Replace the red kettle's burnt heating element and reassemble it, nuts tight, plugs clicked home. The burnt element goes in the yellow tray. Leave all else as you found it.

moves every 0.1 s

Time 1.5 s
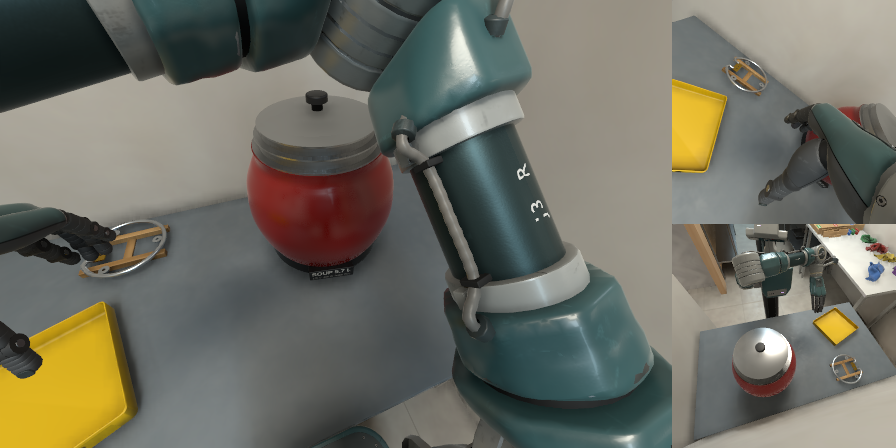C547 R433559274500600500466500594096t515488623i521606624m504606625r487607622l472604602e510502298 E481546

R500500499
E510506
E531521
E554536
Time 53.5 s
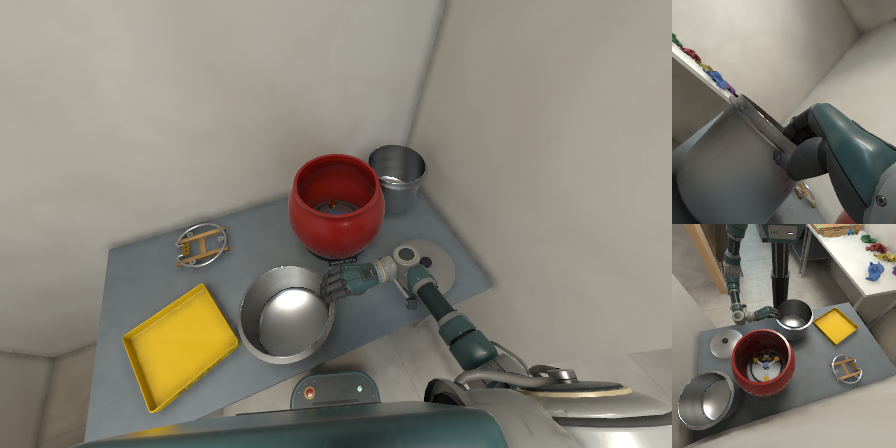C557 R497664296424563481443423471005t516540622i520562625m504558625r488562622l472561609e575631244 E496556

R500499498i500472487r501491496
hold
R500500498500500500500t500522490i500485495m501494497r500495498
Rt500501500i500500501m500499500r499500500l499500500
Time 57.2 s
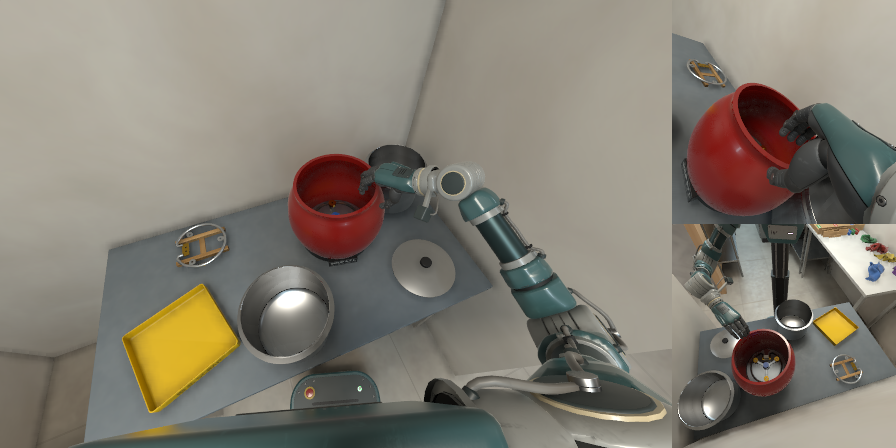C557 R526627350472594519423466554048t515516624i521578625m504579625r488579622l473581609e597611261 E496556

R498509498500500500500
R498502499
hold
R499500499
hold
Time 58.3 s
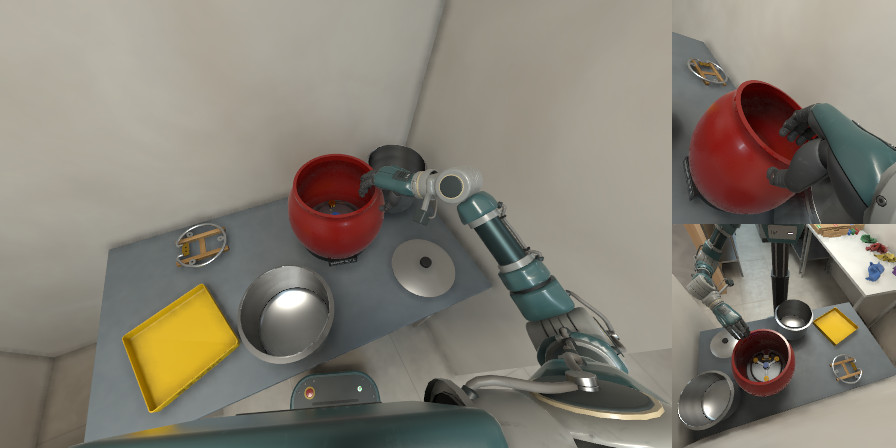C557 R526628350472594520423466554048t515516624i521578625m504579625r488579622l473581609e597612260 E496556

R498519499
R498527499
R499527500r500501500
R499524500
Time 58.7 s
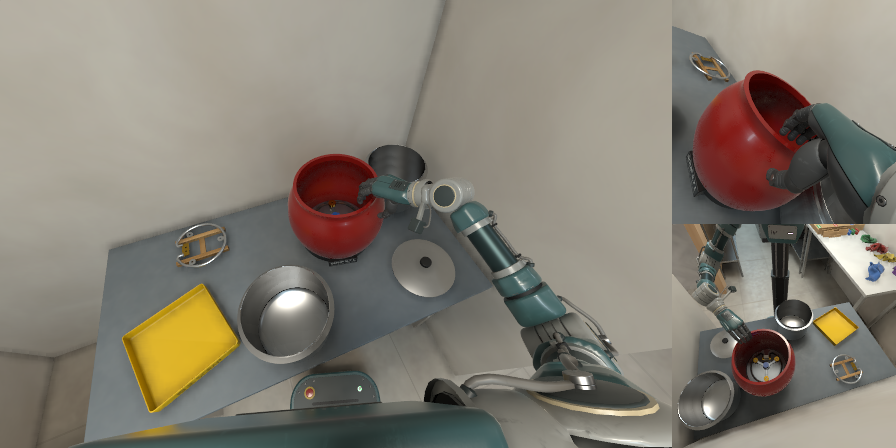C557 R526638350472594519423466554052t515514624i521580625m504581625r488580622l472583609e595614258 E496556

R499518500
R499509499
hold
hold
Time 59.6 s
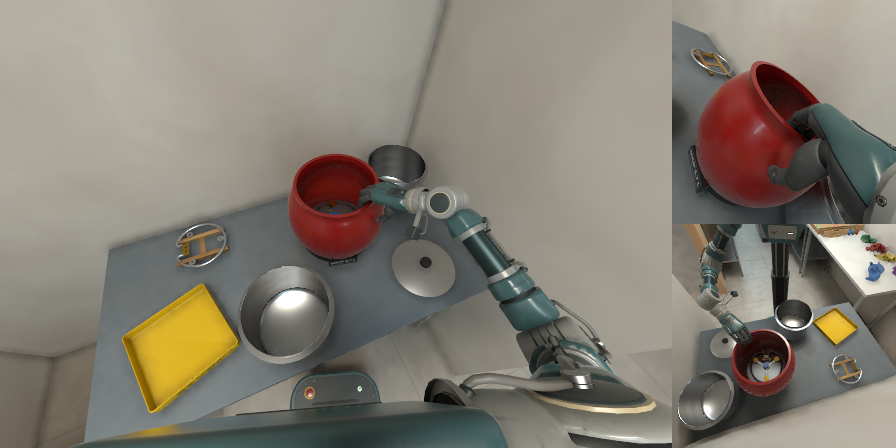C557 R526643351472594520423466554042t515519624i521575625m504575625r488575622l472579609e594616257 E496556

Ri500496500m500495500r500495500l500501500
Rt500504500i500496500m500495500r500495500
Rt500504500i500496500m500495500r500495500
Rt500504500i500496500m500495500r500495500
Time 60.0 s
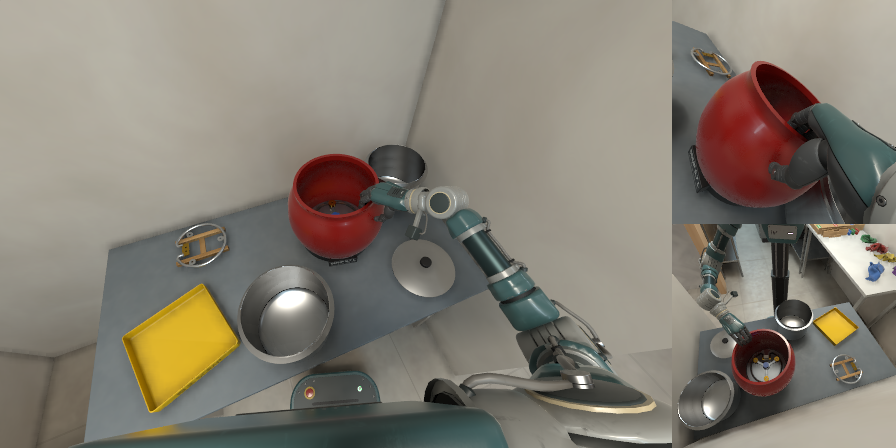C557 R526643351472594520423466554031t515523624i521570625m504569625r488569622l472580609e594616257 E496556

Rt500504500i500496500m500495500r500495500
Rt500504500i500496500m500495500r500495500
Rt500504500i500496500m500495500r500495500
Rt500504500i500496500m500495500r500499500
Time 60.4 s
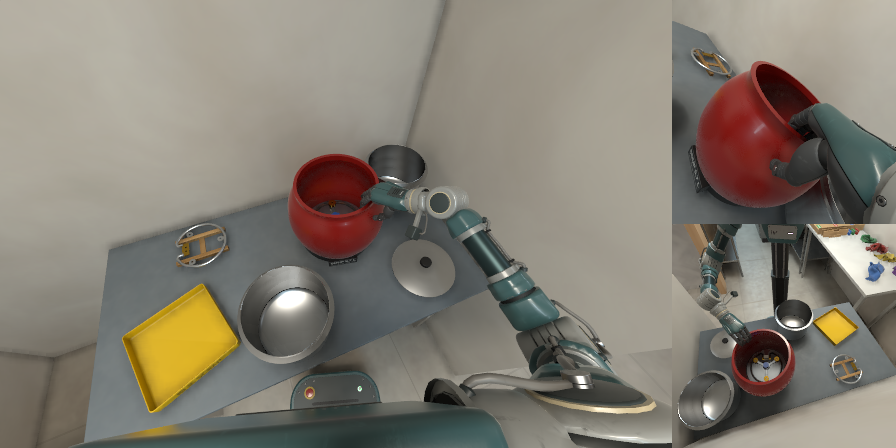C557 R526643351472594520423466554022t515527624i521565625m504562625r488563622l472580609e594616257 E496556

Rt500499500i500501500m500495500
Rm500495500
Rm500495500
Rm500495500
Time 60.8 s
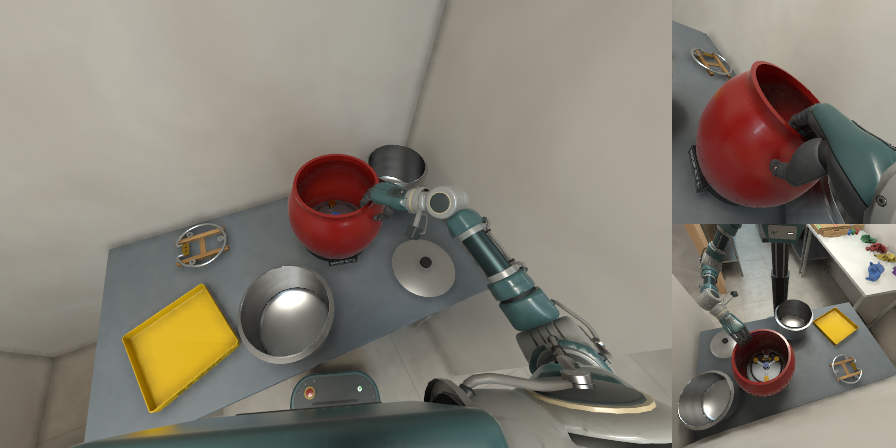C557 R526643351472594519423466554020t515526624i521566625m504556626r488564622l472580609e594616257 E496556

Rt500501500m500499500l500501500
Rt501519494i500491497m501496497r500497499l500499500
Rt504537485i499481494m501491495r500494498
R499498498t506546475i499476490m501487493r501492497l500498500
R499494498502500502500t506538480i499480492l500497500
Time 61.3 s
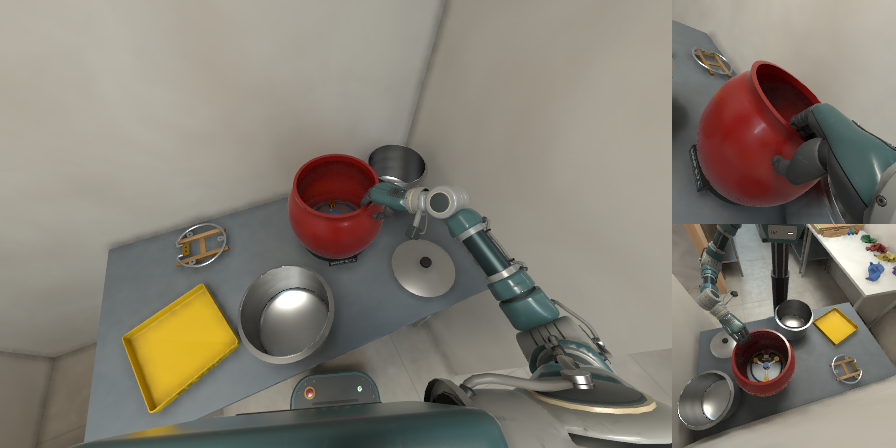C557 R526643350473594519423467554010t515533623i520562624m504554624r488562621l472579609e594615257 E496556

R500488499503500504500t507541477i500479492r501492497l500497500
R500482499504500505500m501488493l500497500
R500476499504501505500l500497500
R499474498
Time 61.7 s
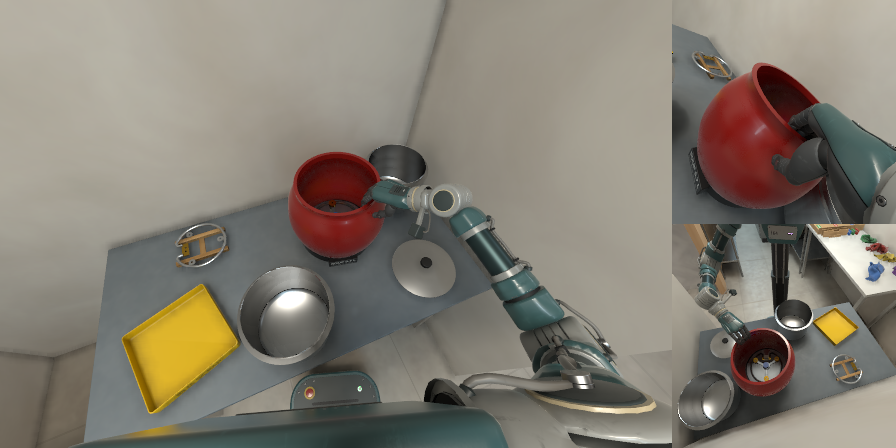C557 R526640349471594519423465554009t516533623i521562624m505553624r488561621l473576609e596614256 E496556

R498477499
R498481500505500505500i499478491m500489494r500494498l500498500
hold
Rm500490495l500497500
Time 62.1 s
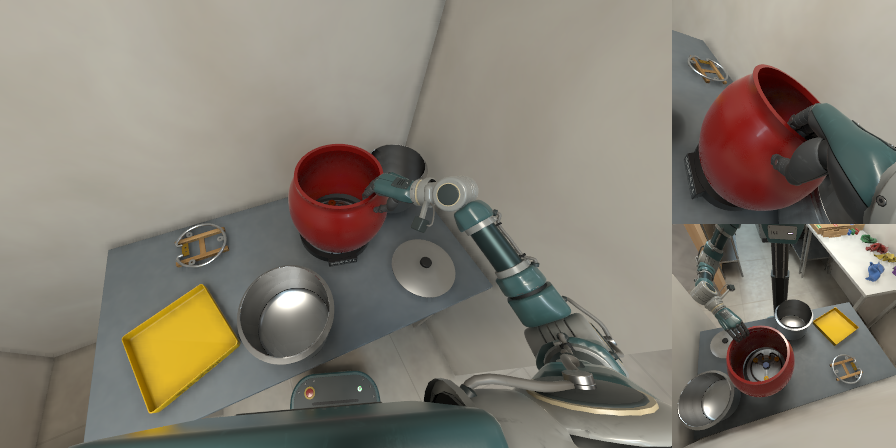C557 R526634350470593520424464554009t517533623i522562624m505553624r488559621l473574609e596613257 E496556

R498495498
hold
R498495498505500504500
R497491497506500505500
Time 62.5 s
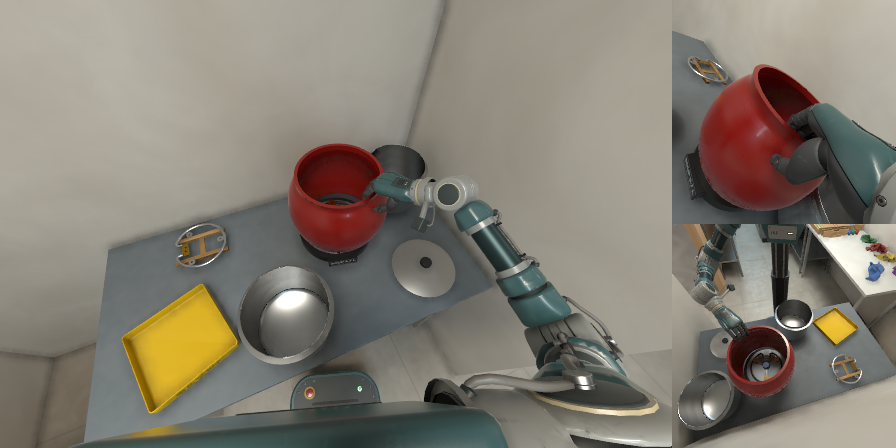C557 R526634350470593520424464554009t518533623i523562624m505553624r488559621l473573609e596613257 E496556

R495484495506500504500
R494475494506500504500
R495467495t503541476l501498500
R497460497505500504500e501492510
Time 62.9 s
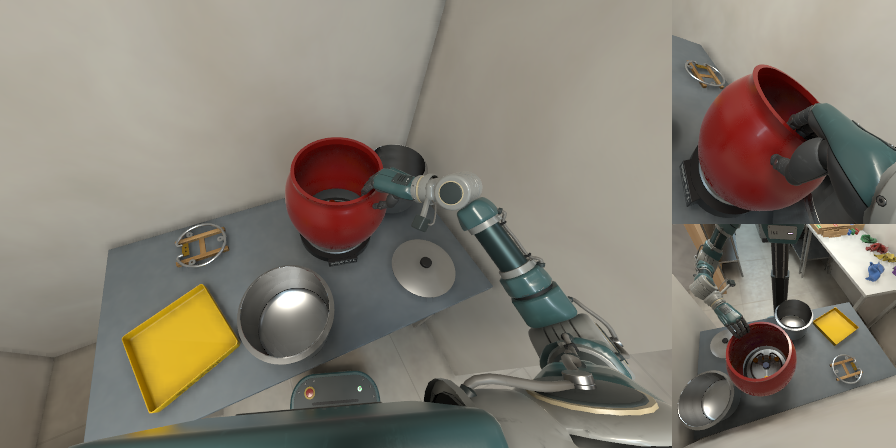C557 R525627349470593523424462553009t518533623i523562624m505553624r488559621l473573609e598612258 E496556

R498454498e501490514
R498451498e501488516
R498450498e501488516
R502451496e503487513
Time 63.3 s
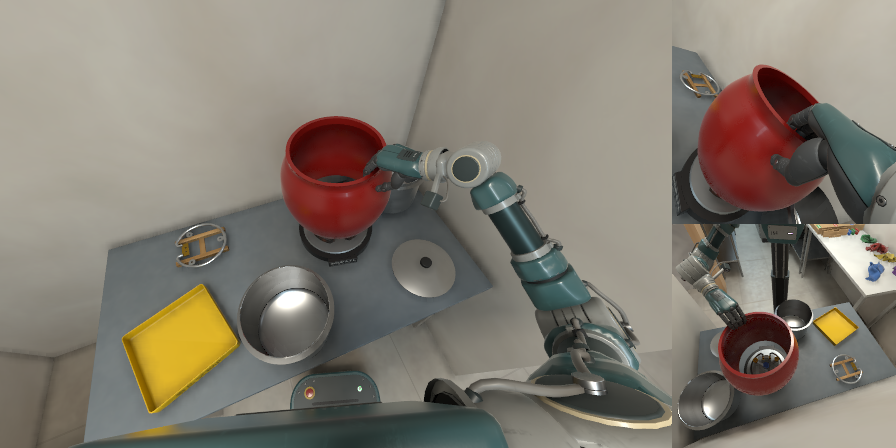C557 R524609349470593523424462553009t518533623i523562624m505553624r488559621l474573609e599607264 E496556

R509455491504501504500e508486506
R521466484504503504500t502541477m500491495r500494498e515486490
R533481477504504504500e522488469
R541493472504505504500e525488454
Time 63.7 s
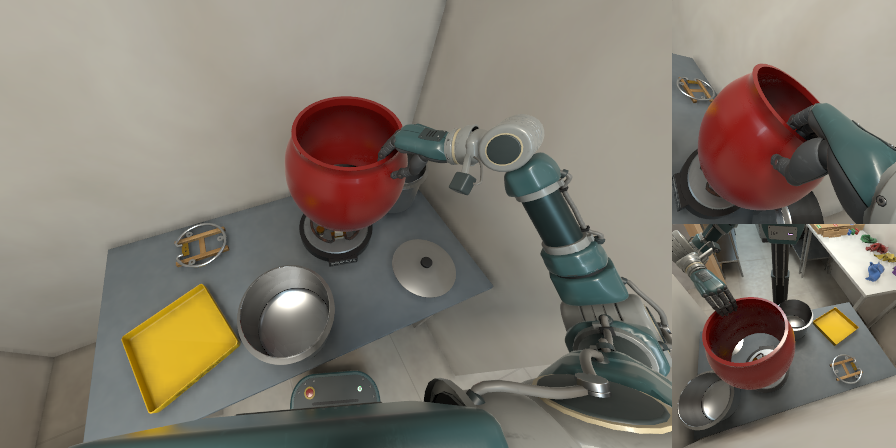C557 R533596343470592524426462555009t517533623i523561624m505553624r488559621l474573609e607600261 E496556

R544498470504506504500e523490448
R543499471504506504500e515494448
R542499472504506503500e505502450
R542499472504506503500e495510453
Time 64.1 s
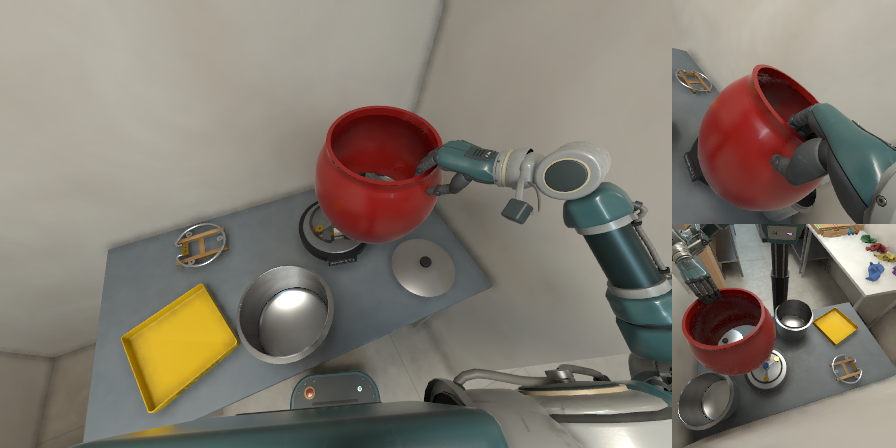C557 R550597333472592527431462561009t517533623i523561624m505553624r488559621l474573609e614596240 E496556

R543499471504506503500e487519456
R544501471504506504500e482523459
R544505471504505504500t502541477m500492496r501493497l502498500e478524462
R543512472504505503500e475523465
